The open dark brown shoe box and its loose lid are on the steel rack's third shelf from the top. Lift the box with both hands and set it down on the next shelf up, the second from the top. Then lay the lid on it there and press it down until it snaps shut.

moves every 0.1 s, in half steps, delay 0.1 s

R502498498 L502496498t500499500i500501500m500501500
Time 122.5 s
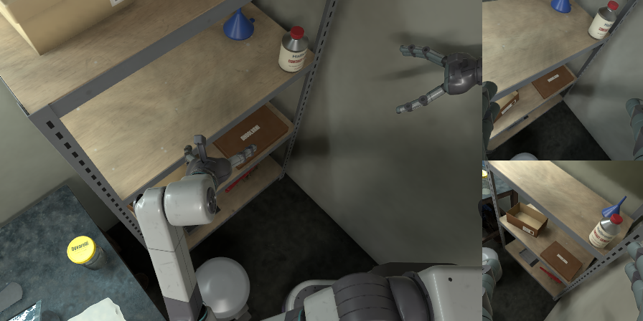C565 R601674387424557531514468594126t500425646i512574647m488574647e672718319 L490687345517564575597477497126t500575645i512426647m488426647e489718237

R493502493502500502500t500506500i500494500m500494500 L497504493500496500500t500494500i500506500m500506500
R479510488503502507500t500512500i500489500m500489500 L489518488500492498500t500488500i500512500m500512500
R459522479507504513500i500489500m500489500 L475536478497484496500t500488500i500512500m500512500
R437534471509506517500t500510499i500489499m500489499 L461554469497476496500t500490500i500511500m500511500
R424540466510506520500t500507500i500489500m500489500 L452566462497472494500t500493500i500511500m500511500
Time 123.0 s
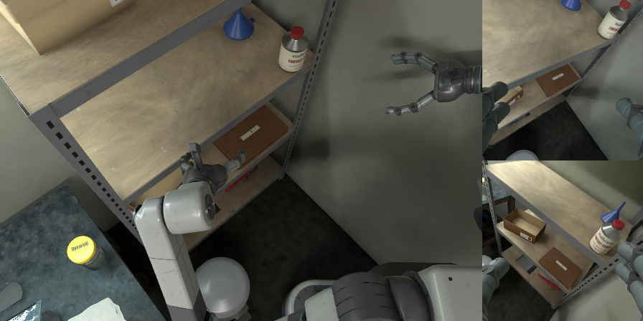C565 R592679384421550535519466592107t500437646i512561647m488561647e669725312 L484694341510564576597475508105t500562646i512439647m488439647e495722232

R416544465510506522500t500506500i500489500m500489500 L447572459495470493500t500495500i500511500m500511500
R416546465512508522500t500505500i500488500m500488500 L447572459495468495500t500495500i500511500m500511500
R418546467512508522500t500506500i500489500m500489500e491542434 L450572461495468495500t500494500i500511500m500511500
R420544467512506522500t500507500i500489500m500489500e508534447 L452570462495468495500t500493500i500511500m500511500
R424542468512506522500t500508500i500488500m500488500e515526460 L452566464497470494500t500492500i500511500m500511500
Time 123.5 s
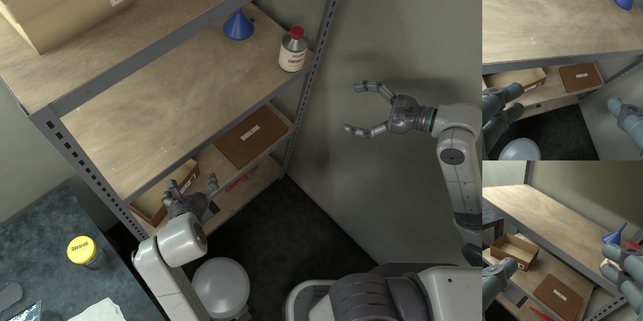C565 R569691376415529544532461586081t500446646i512545647m488545647e665737295 L469715331493568573589471536081t500553646i512455647m488455647e510729221

R433536472510506518500t500509500i500488500m500488500e510520469 L459558469497474494500t500491500i500512500m500512500
R451526479507504515500t500509500i500488500m500488500e507510482 L471542477497482496500t500491500i500512500m500512500
R471512487504502509500t500509500i500495500m500495500e507504493 L483522487498490498500t500491500i500505500m500505500
Rt500509500i500495500m500495500 Lt500492500i500505500m500505500
R502500500t500510500 Lt500490500
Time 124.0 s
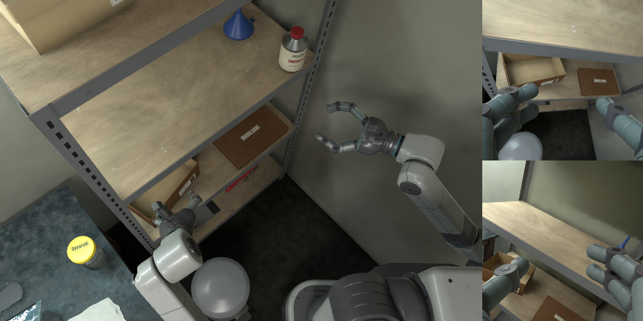C565 R557697371414517549539460583056t500459646i512532647m488532647e668740290 L462725326485569570581469549056t500541646i512468647m488468647e517731218

Rt500502499i500497499m500497499 Lt500498499i500503499m500503499
Rt500510498i500490498m500490498 Lt500489498i500510498m500510498
Rt500504500i500499500m500499500 Lt500496500i500501500m500501500
R504496497t500507500i500497500m500497500 Lt500493499i500504499m500504499
Rt500501501i500504501m500504501 L504494497t500499501i500496501m500496501
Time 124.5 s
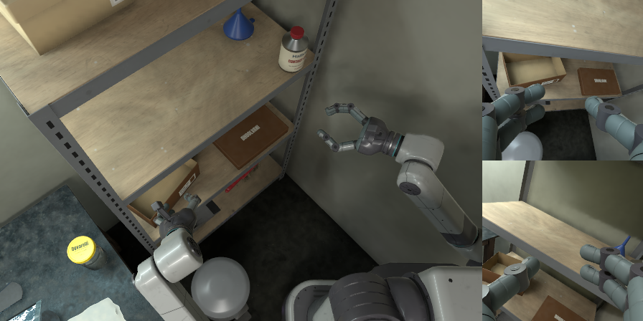C565 R558697372414517548539460583041t500469645i512527646m488527646e668740291 L462725326485569570582469549041t500531645i512473646m488473646e517731218

R504496497
hold
Ri500502500m500502500
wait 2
R504502499 L502500500
R504510499e498514500 L502508500e494502489
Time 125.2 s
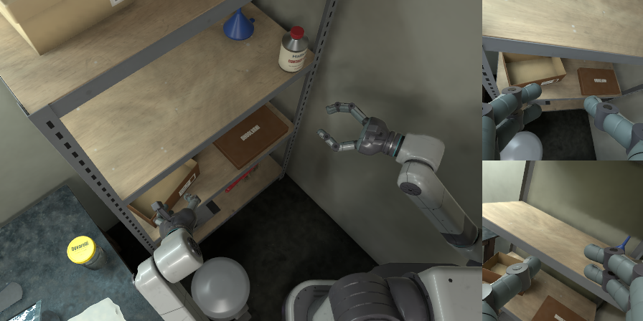C565 R558697372414517548539460583044t500469646i512530647m488530647e668740290 L462725326485569570582469549043t500531646i512471647m488471647e517731218

R504520499e496526503 L504518499e490506482
R502530498e494536503 L504530497e488514482
R502532498e495540505 L502532500e491522487
R502540500e496546503 L502540500e496526489
R502548502e498550500 L502548500e500530488
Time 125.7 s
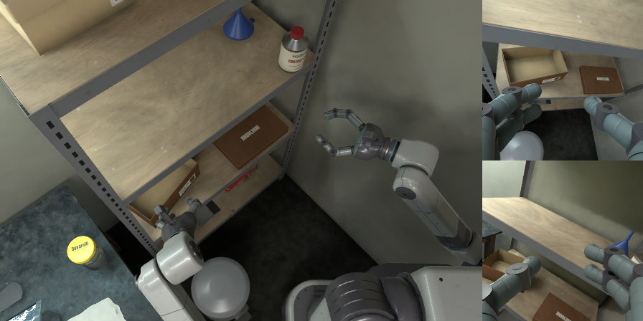C565 R558707372414517548539461583044t500469646i512530647m488530647e668750291 L462734326485570570582469549043t500531646i512471647m488471647e515735214

R502548500e498550498 L502548498e500530490
R504546497e498550500 L502546500e501532494
R504542499e496548503 L502540500e499532496
R502540500e494546503 L502538498498500502500e500532498
R502540500498500500500e494546503 L502538498e502532498
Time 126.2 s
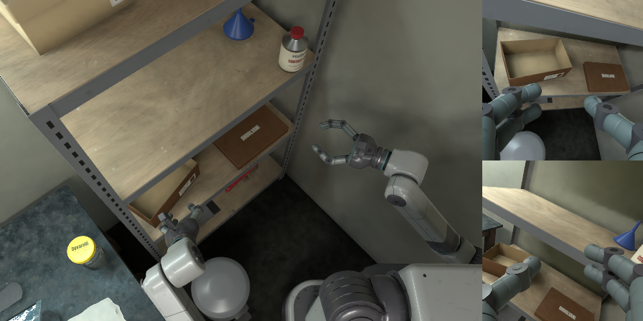C565 R558720372414517549539461583044t500469646i512530647m488530647e667763291 L462747326484570570582469549043t500531646i512471647m488471647e515744212

R502538498e494546503 L502536500500500500500e502532500
R502534498e495546505 L502534500e502532500
R502538498e494548503 L502538498e504532499
R502538498e494548503 L504538497e506534499
R502540498e496548503 L504540497e506534499
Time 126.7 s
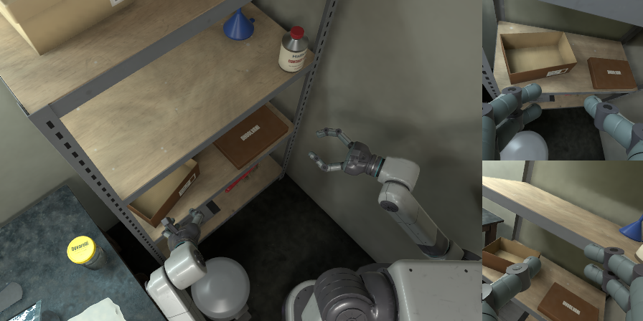C565 R558731372414518548539461584044t500469646i512530647m488530647e667775291 L462758326484570570582469549043t500531646i512471647m488471647e516752211

R502538498e495548505 L502540498e504532499
R504538499e495550505 L502538498e504534501
R502538500e494550503 L502538498e505534503
R502540498e494550503 L502538498e505534503
R502540498e494550503 L502540500e507534503
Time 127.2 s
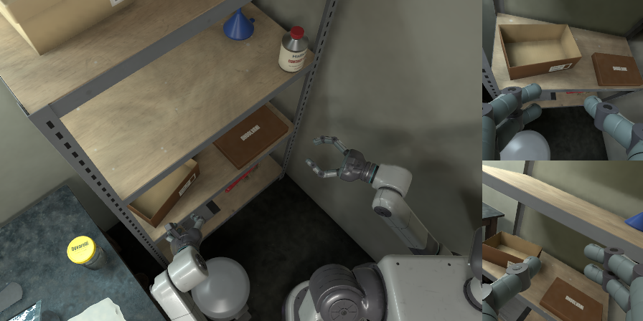C565 R558743372414518548539461584044t500469646i512530647m488530647e666789293 L462769326484570570582469549043t500531646i512471647m488471647e518761211

R504538497e495550507 L502538498e505534503
R502538498e498550513 L502538498e507534503
R502538498e503550518 L502536498e507534505
R502538498e506550521 L502538498e507536505
R502536498e506550521 L502536500500500500500e507534505
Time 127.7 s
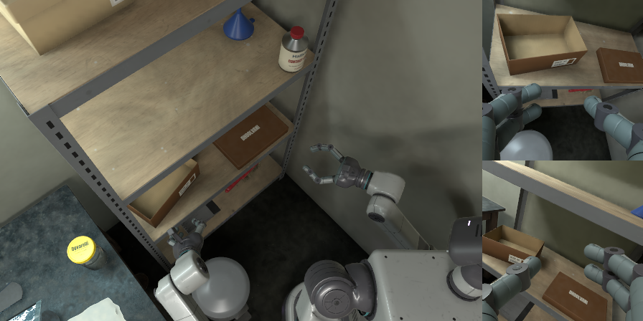C565 R558754372414518548539461583044t500469646i512530647m488530647e666802296 L462781326484570570582469549043t500531646i512471647m488471647e520770212

R502540498e503552518 L502538498e509534504
R502536498e496552513 L504536497e509534504
R502536498e492552510 L502538498e509534506
R502534498e489552508 L502536498e509534506
R501532496e490552510 L502534498e509534506
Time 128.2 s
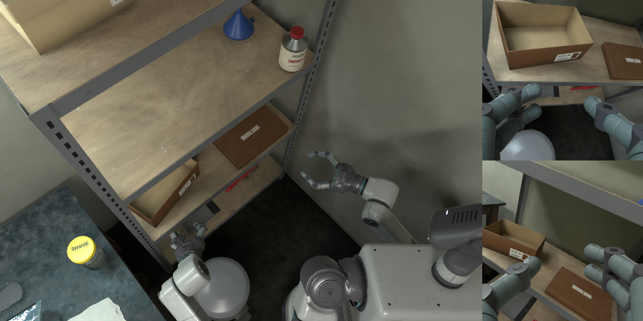C565 R558765372414518548539461583044t500469646i512530647m488530647e665816299 L462791326484570570582470549043t500531646i512471647m488471647e523779213

R501528496e486552513 L504528497e509534506
R504516497502500502500e483546516 L502518498e505528505
R503508495e488528511 L502510498502500502500e503516504
R501498496e495510505
R501494496e498498500 L501496496
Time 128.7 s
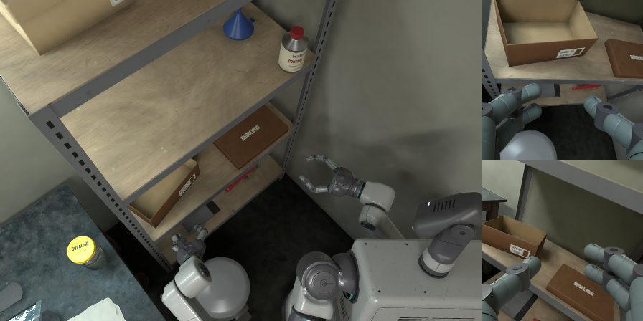C565 R558769372414517549539461583044t500469646i512530647m488530647e662826302 L462796326484569570582469549043t500531646i512471647m488471647e526785214

hold
hold
hold
hold
R502500498e524496530
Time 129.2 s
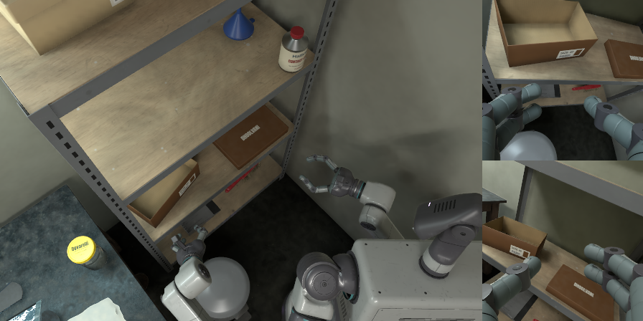C565 R558769372414517548539461583044t500469646i512530647m488530647e662825302 L462796326484569570582469549043t500531646i512471647m488471647e526785214

Re549490562
Re560484576
Re560478578
Re558470578
Re555464575
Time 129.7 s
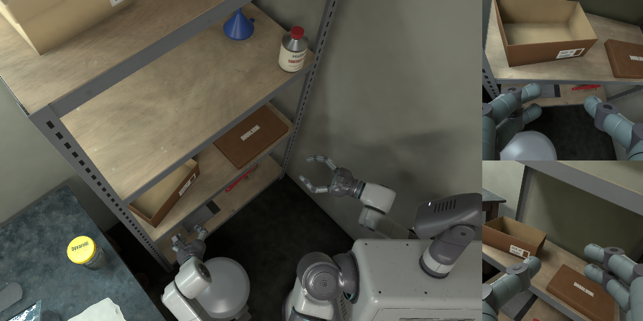C565 R558769372414517549540461583044t500469646i512530647m488530647e676821320 L462796326484569570582469549043t500531646i512471647m488471647e526785214

Re551458572
Re548454570
R502496502500500500500 L502496500
R502500500
L504498499
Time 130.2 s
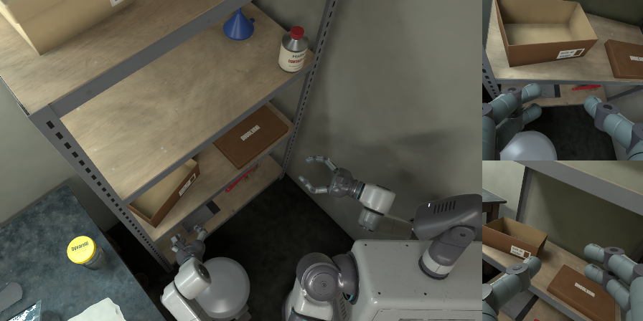C565 R557769371414517549540462583044t500469646i512530647m488530647e681817326 L462796326484569570582469549043t500531646i512471647m488471647e525785214

hold
R504498499 L502496498
hold
R501506494 L494500509501498504500
R495516487498500500500 L482506524500496508500
R487530474494500501500 L466514543497492515500
